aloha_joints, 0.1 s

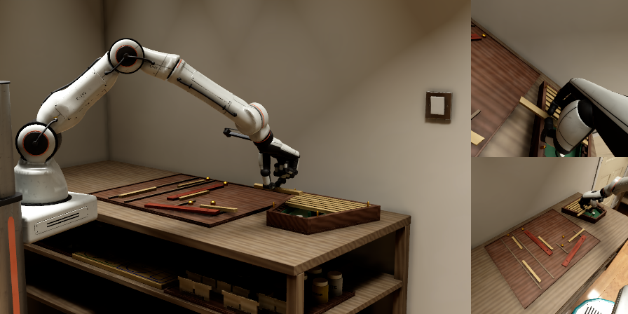R joints 54 41 82 40 40 -90, 579 -524 920, 7 -3 -100, 97 -21 7, 0, tips 25 52 155, 26 81 157, 9 64 89, -14 61 80, -31 59 73. Torso joints 530. Base. Camera -1377 -1425 1414, 87 47 -18, 47 -88 0
[0.947, 0.712, 1.437, 0.702, 0.691, -1.564, 0.00, 0.025, 0.052, 0.155, 0.026, 0.081, 0.157, 0.009, 0.064, 0.089, -0.014, 0.061, 0.080, -0.031, 0.059, 0.073, 0.530, 0.000, 0.000, 0.000]

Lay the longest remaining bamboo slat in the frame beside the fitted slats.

[1.000, 0.817, 1.274, 0.701, 0.769, -1.612, 0.00, 0.025, 0.057, 0.153, 0.027, 0.075, 0.154, 0.009, 0.064, 0.089, -0.014, 0.061, 0.079, -0.030, 0.059, 0.073, 0.530, 0.000, 0.000, 0.000]
